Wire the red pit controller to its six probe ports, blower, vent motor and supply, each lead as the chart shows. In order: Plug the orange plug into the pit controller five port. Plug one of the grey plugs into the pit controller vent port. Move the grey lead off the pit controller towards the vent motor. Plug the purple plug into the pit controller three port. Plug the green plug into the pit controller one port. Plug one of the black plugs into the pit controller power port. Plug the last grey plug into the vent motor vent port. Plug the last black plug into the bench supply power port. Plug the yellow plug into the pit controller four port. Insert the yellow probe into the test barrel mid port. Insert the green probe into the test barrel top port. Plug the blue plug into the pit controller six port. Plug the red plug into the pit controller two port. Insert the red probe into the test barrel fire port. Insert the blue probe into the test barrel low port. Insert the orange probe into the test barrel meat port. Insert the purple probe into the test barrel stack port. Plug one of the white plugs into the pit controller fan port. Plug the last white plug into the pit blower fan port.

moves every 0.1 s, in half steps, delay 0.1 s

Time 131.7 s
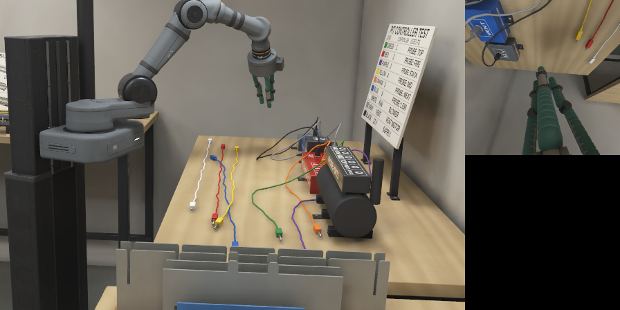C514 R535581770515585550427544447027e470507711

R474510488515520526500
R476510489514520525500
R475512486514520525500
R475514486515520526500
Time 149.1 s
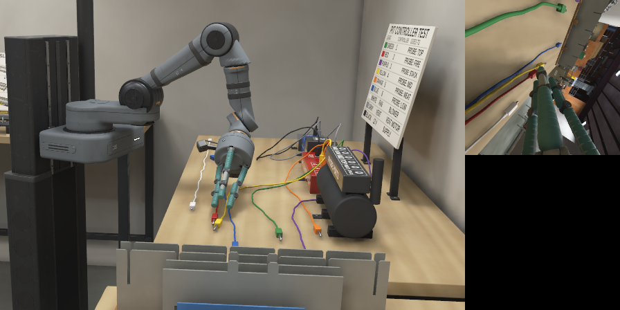C514 R501616588484550415580457459027e495523655

R520506493
R521514488
R517520488
R511518486
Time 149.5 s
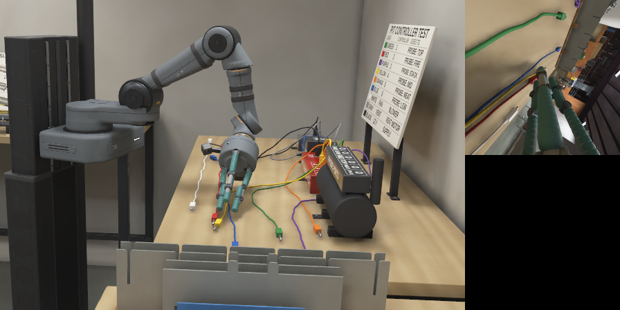C514 R504618586484550415581457460027e496525654

R504514485
R492508484
R484504481
R481502478
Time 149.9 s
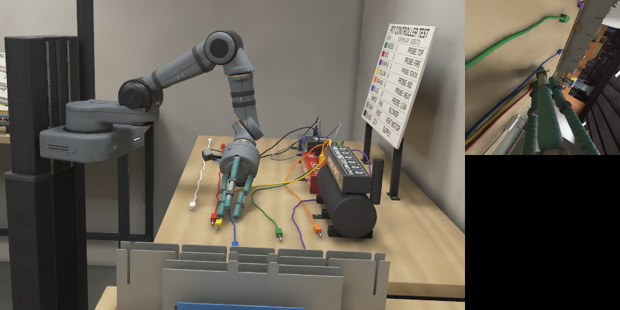C514 R504621582485550415581457460027e498528651

R480500477
R480500480
R485502484
R491506486
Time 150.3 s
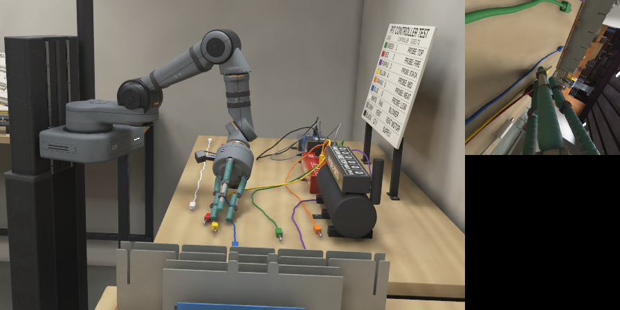C514 R500621578485550415581457460027e496527646

R494508488
hold
hold
R501502498500498500472
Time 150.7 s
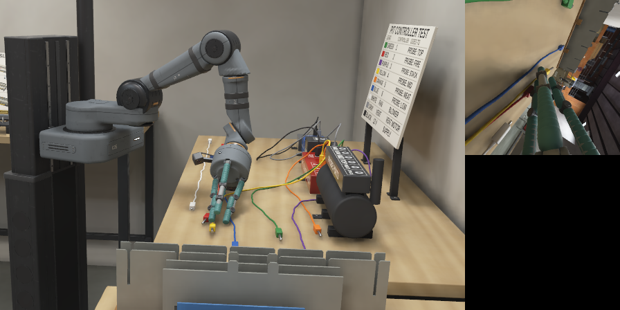C514 R499622576485550415581457460027e496528644

hold
hold
hold
hold
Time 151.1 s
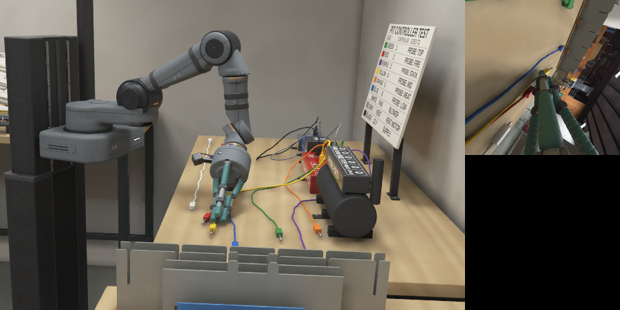C514 R499622576485550415581457461006e496528644

hold
hold
hold
R500492500500500500526
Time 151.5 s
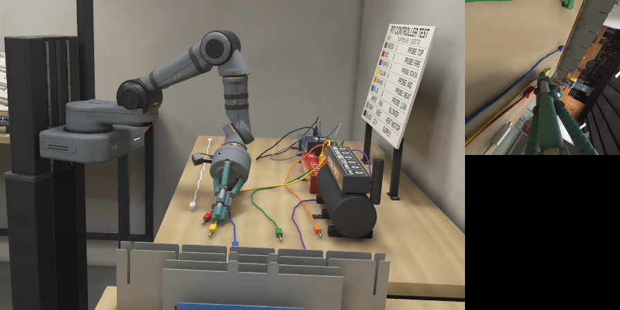C514 R499622576485550415581457461002e496528644

R500482500
R498480496
R496482489500498500500
R492486477500494500500
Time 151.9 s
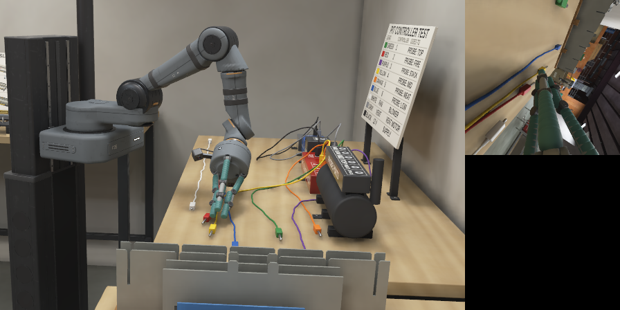C514 R499619575486550415581457461019e494525644

R490494467500492500500
R488508466
R492518471500498500500
R496520482
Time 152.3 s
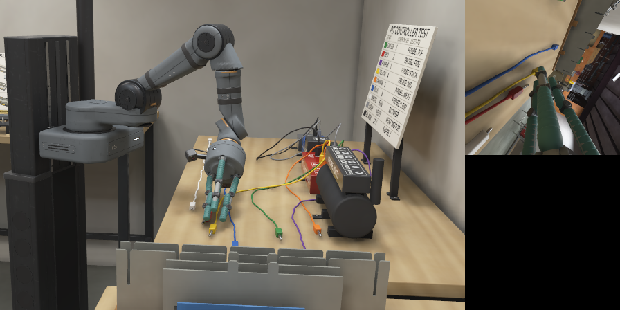C514 R497619569489550414583457464028e491524639

R497516490
R498512496
hold
R502502501
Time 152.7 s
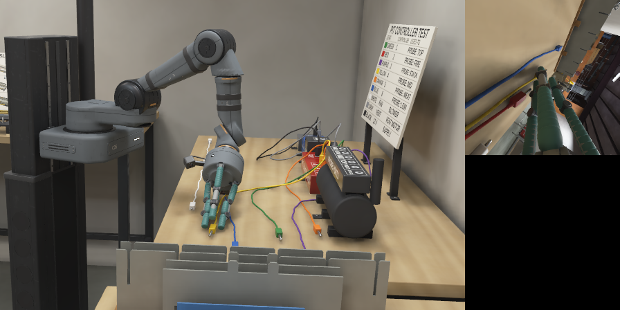C514 R496622567489550414583457464028e492527635

R502502501500500500472
hold
R500500500
hold
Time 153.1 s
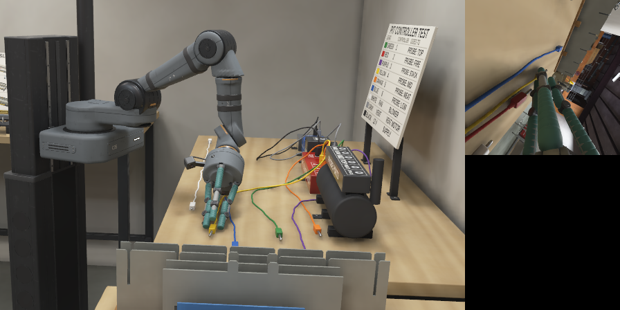C514 R496622567489550414583457464020e493527635

hold
hold
hold
hold
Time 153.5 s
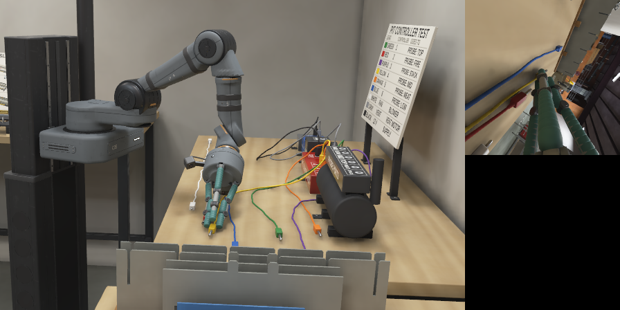C514 R496622567489550414583457464016e492527635

hold
hold
R505482506
R513462512501502498500
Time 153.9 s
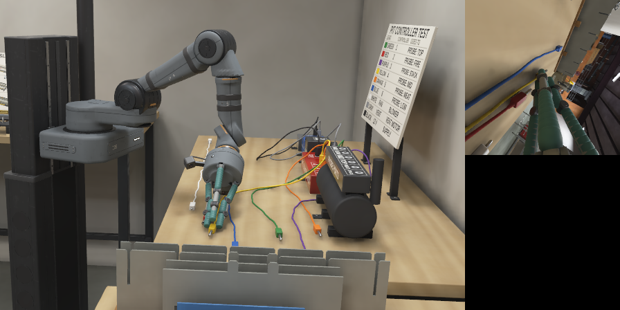C514 R496622567489550414583457464016e492527635

R527448518505506494500
R538444516507512488500
R542450517512518481500
R540462517516522479500
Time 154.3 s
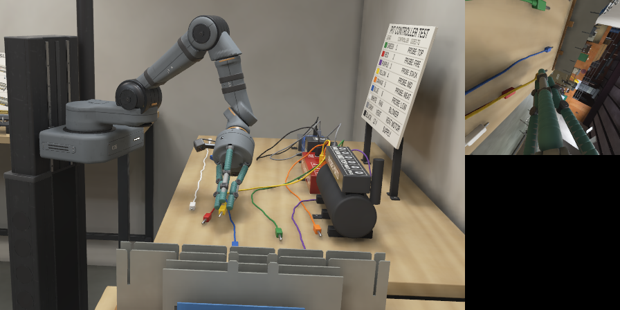C514 R503610571487555417577453457016e488518641

R535472516517522478500
R532478517515522476500
R528480516515522476500
R527484518518522476500
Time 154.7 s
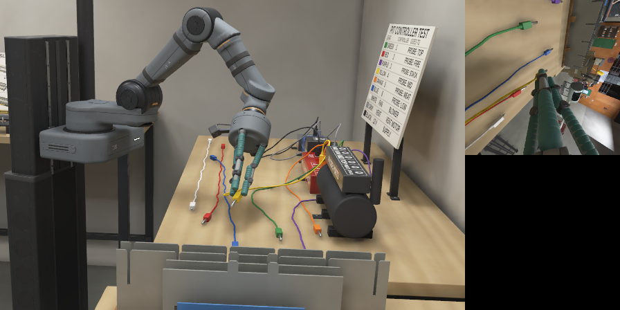C514 R511604575484567428559448439016e484513645

R524486521518522476500
R525488524517522478500
R522490524517522478500
R521490526515522476500
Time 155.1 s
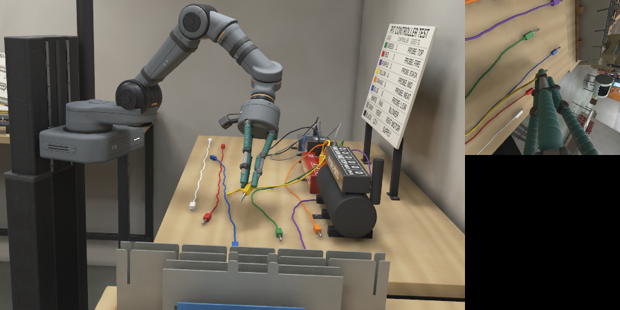C514 R516601580485579440538449423016e481511644

R518490526515524476500
R518490529517524478500
R518490529517522478500
R518490529515522476500
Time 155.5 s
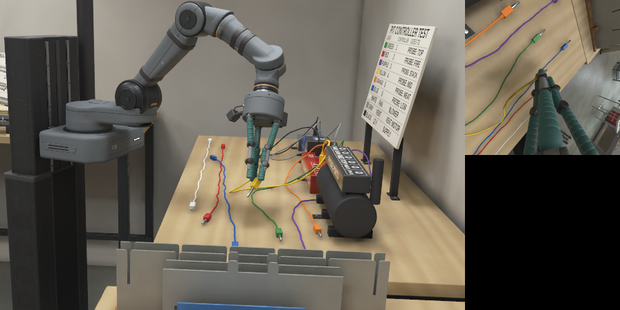C514 R521599586490588453515454412016e479510644

R516490529515522476500
R516490529515522476500
R517488528515522476500
R518486526515522476500
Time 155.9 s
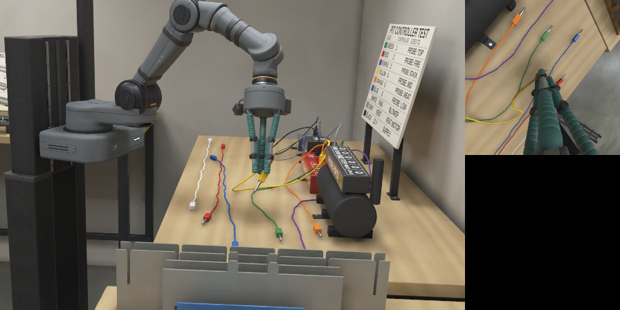C514 R524597593500593464491464407016e475507644

R518484526515522474500
R519484524515522474500
R520480523515522476500
R523480522515522476500
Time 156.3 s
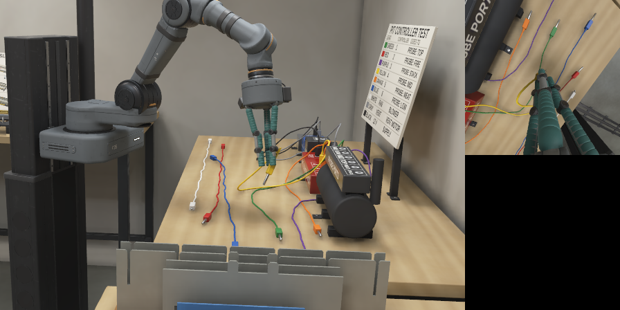C514 R529593598513596474470479407016e470504644

R527478520514522475500
R528474519514522475500
R532472517516522475500
R535470514516520475500
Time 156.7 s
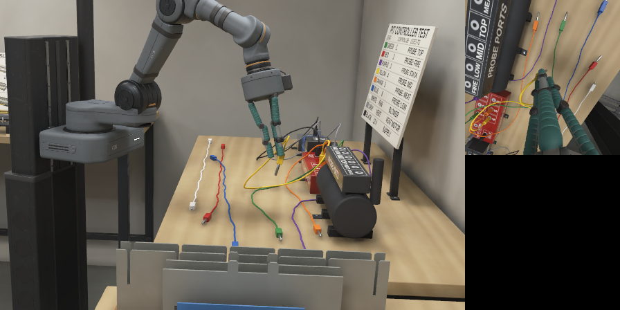C514 R535588603526595482451496413016e466502645

R540468510515520474500
R546462509514522475500
R559452504514522478500
R574446501513518480500
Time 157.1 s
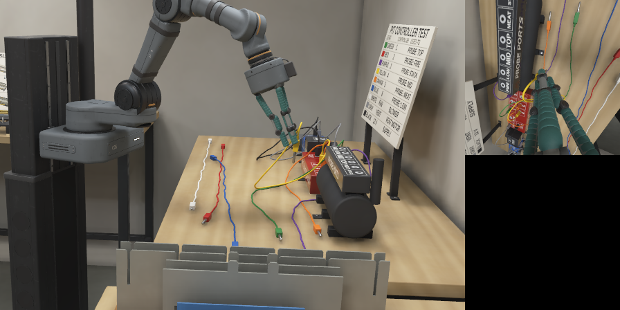C514 R544580605541590487439516423016e464501645

R585446494509512484500
R587448488504506491500
R582462484502502494500
R573480482
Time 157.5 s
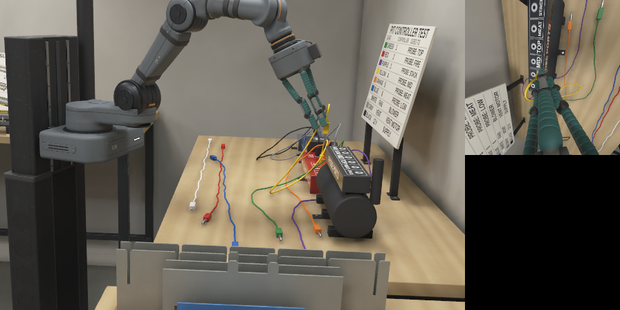C514 R562568604547588489434527429016e474507641

R555498484
R538512486
R523516492
R511514496498500499500
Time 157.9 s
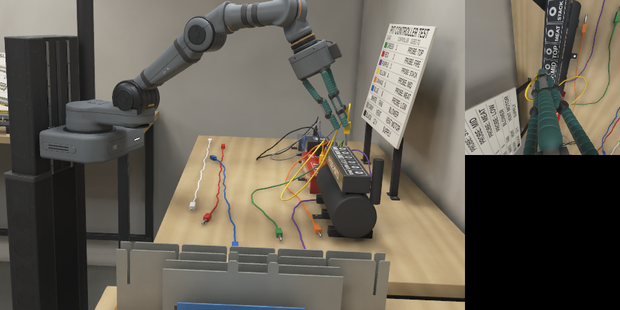C514 R573569601548587489435527429016e486519634

R504508498
hold
hold
hold
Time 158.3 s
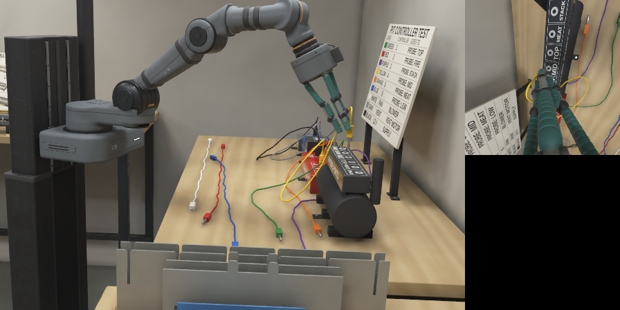C514 R574570601548587489435527429016e487520634

hold
R502502501
R503506502
R503510502
R503510500
R500510500
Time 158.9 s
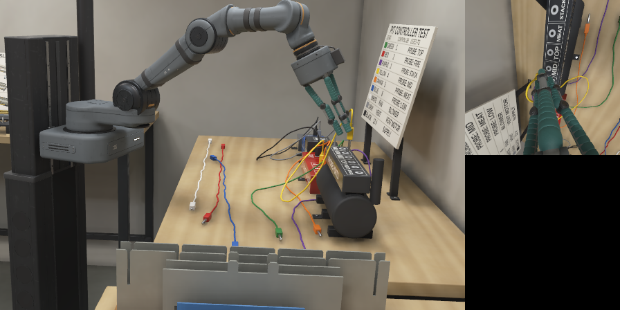C514 R574572601548587489435527429016e487520635

R500510500
R500508500
R500510500
R500510500
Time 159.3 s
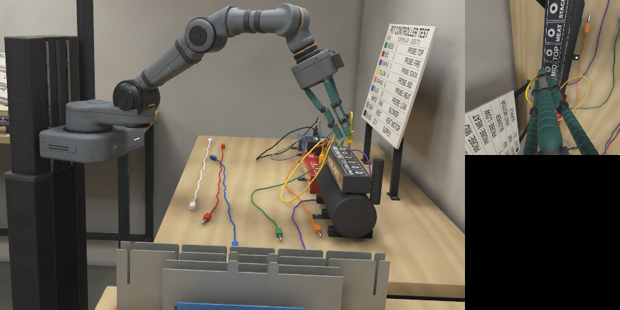C514 R575574601548587489435527429016e486520635

R500512500
R500510500
R500510500
R500510500
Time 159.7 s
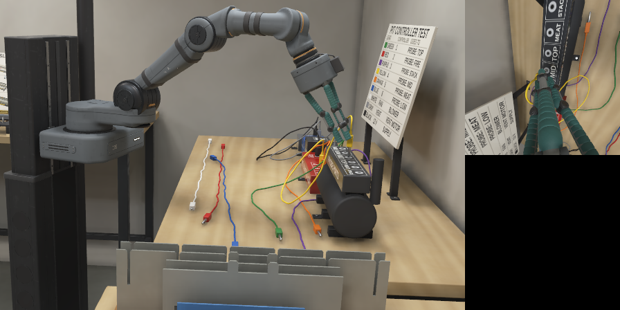C514 R575576601548587489435527429016e486519636

R500510500
R500510500
R500510500
R500514500
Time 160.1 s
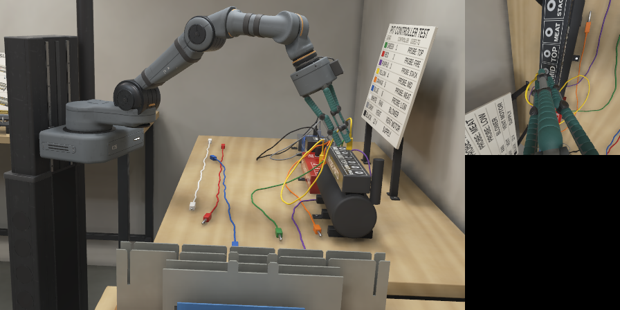C514 R574578601549587489435527429016e486519636

R500516500
R500518500
R500518500
R500518500
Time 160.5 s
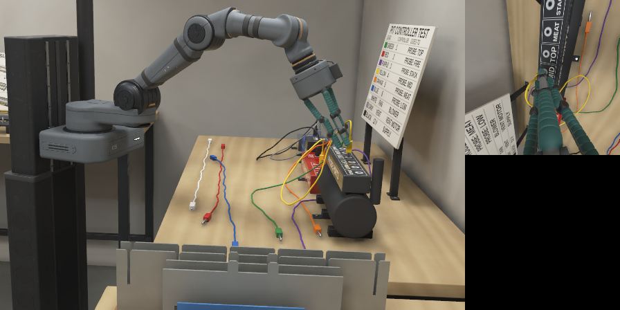C514 R574580601549586488435527429016e486518636

R500522500
R500526500
R500530500
R500532500
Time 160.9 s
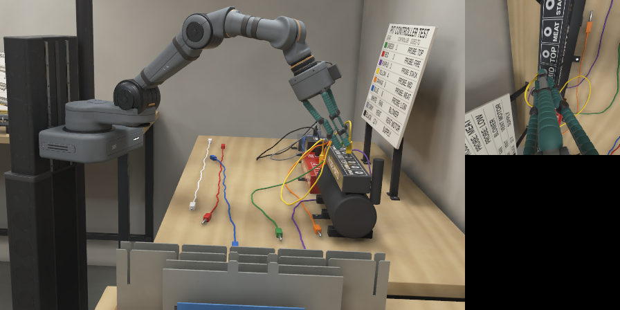C514 R574580601550586488435528429016e485518637

R500534500
R499530502
R499530502
R499532502
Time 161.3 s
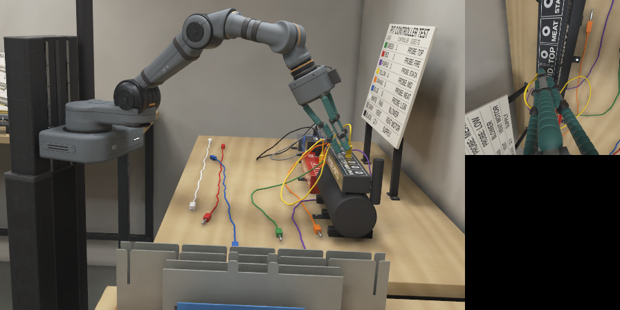C514 R574583601550586488435528429016e485518637

R499536502
R499540502
R499546502
R505506496502500501500
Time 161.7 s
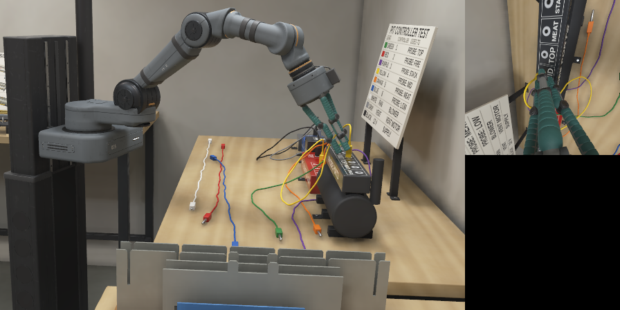C514 R574583601552585487436528429016e485517637

hold
hold
hold
hold
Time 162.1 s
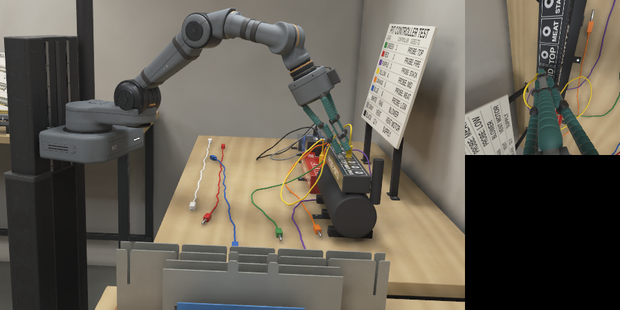C514 R575583601551585488436529429016e484517637

hold
R501502498
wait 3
R500500500
hold
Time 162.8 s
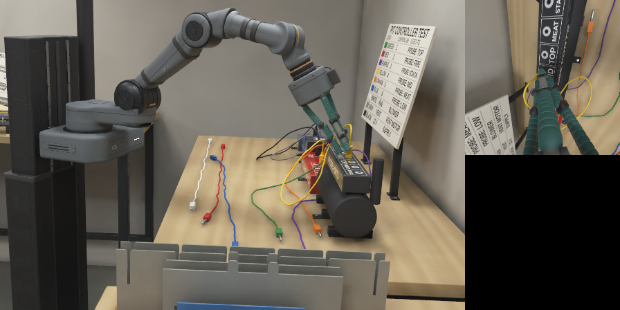C514 R575583601551585488436529429016e484517637

hold
hold
R500500500500500500511
hold
